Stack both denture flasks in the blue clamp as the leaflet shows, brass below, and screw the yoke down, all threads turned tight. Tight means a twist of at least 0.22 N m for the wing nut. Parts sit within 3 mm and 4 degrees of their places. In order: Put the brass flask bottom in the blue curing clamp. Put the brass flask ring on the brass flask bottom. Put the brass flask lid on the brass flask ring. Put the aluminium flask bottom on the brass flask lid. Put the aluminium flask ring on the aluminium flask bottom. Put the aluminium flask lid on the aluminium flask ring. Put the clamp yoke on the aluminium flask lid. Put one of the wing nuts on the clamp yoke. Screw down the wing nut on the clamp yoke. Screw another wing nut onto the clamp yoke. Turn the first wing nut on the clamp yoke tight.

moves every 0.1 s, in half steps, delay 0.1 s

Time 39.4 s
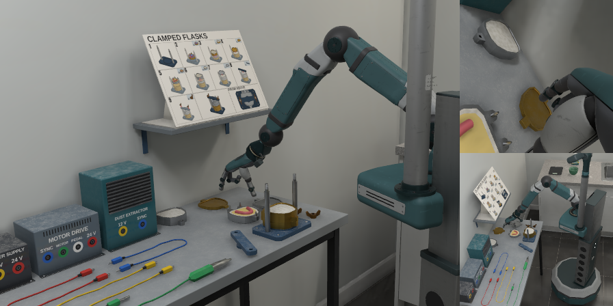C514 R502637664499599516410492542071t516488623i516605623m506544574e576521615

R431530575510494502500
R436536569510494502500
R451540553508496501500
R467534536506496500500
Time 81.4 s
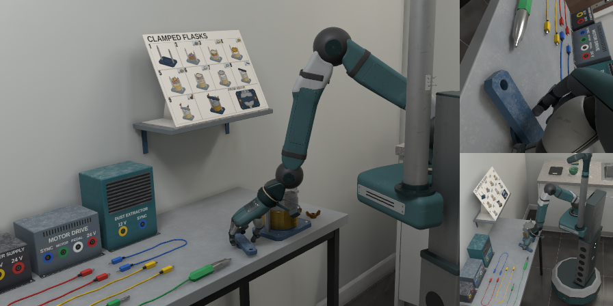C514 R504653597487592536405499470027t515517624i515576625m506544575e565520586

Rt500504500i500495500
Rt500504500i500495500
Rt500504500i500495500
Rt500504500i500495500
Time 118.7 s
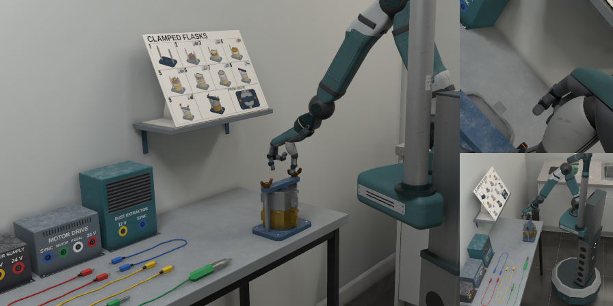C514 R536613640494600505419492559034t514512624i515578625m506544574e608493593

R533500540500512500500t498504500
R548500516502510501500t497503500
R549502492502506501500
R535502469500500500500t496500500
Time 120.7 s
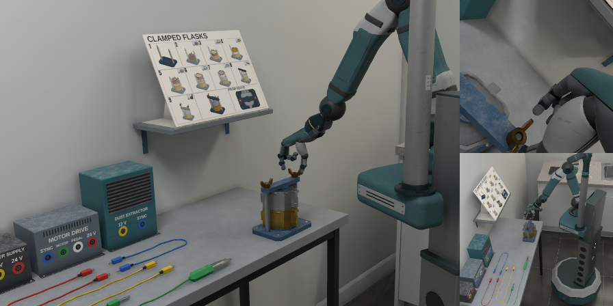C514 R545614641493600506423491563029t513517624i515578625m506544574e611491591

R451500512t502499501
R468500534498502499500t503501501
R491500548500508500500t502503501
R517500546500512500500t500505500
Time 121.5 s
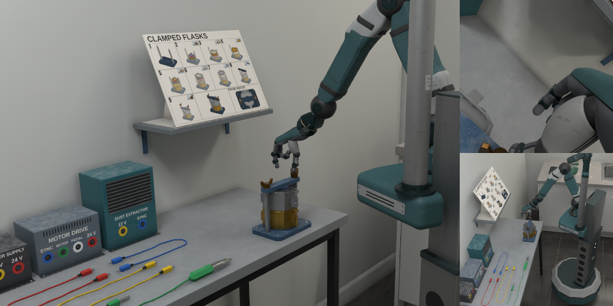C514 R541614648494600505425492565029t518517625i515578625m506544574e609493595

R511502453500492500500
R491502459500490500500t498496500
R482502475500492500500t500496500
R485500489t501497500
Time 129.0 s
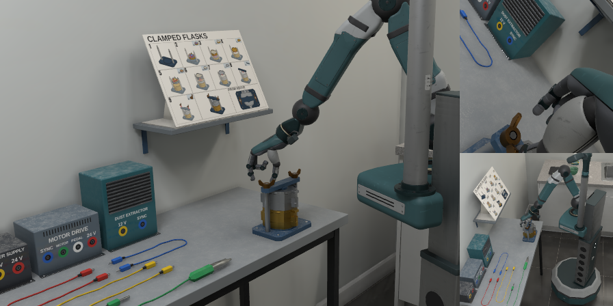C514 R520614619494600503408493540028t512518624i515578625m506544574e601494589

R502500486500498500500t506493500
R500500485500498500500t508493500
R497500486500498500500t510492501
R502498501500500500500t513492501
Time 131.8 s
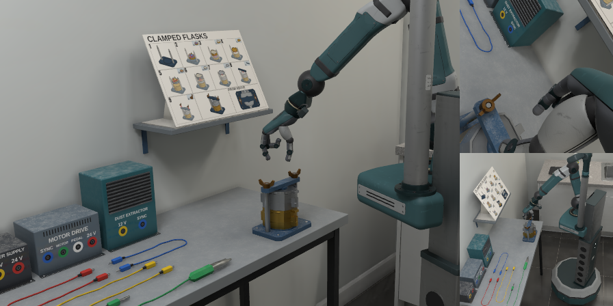C514 R532599624508600505407506537033t529513624i515578625m506544574e617489583

R581448534498492469500t492501500
R580448536495492470500
R580448536493492471500
R579448533492494473500
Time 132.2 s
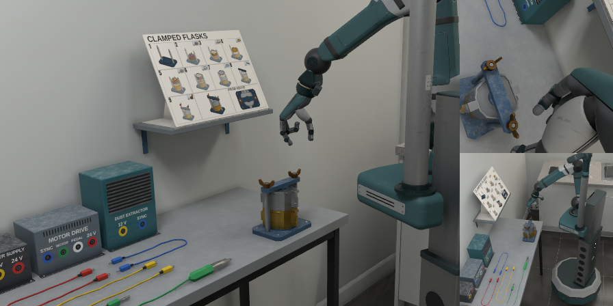C514 R549588630528596504409526531031t516515624i515578625m506544574e626488579

R566458528492494477500
R551468524492496484500
R529482514496498490500
hold
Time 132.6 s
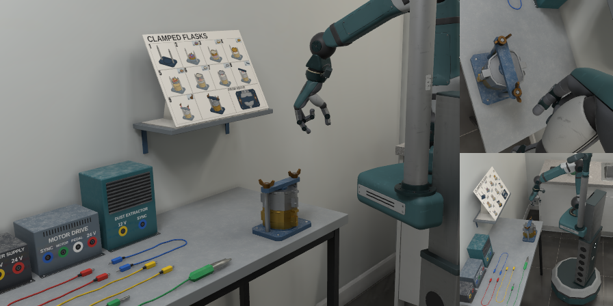C514 R564579635543590500413542526031t515515625i515578625m506544574e630488577

hold
R501500503
R501500503
hold
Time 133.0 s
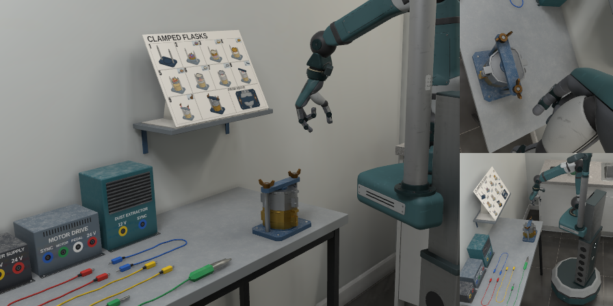C514 R565578636544590500413543525031t515515625i515578625m506544574e630488577

R502500501
R501500503
hold
hold
hold
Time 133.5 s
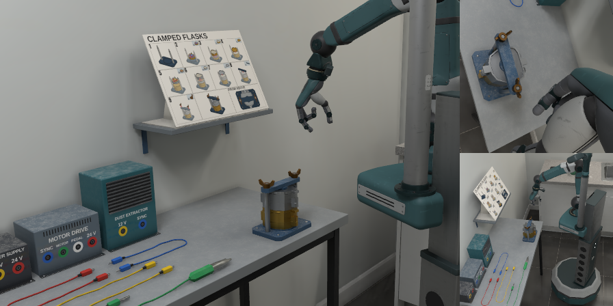C514 R565578636544590500413543525031t515515625i515578625m506544574e629488577

hold
hold
hold
hold
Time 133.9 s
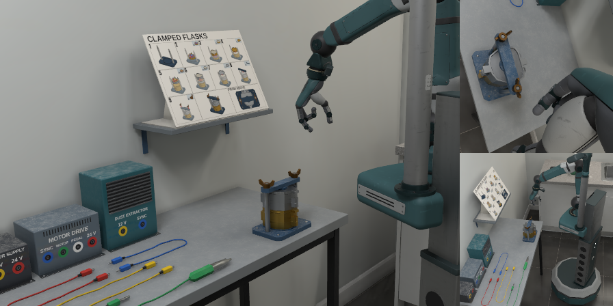C514 R565578636544590500413543525031t515515625i515578625m506544574e629488577

hold
hold
hold
hold
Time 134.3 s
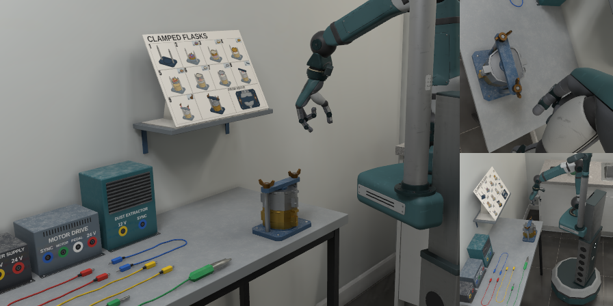C514 R565578636544590500413543525031t515515625i515578625m506544574e629488577

done
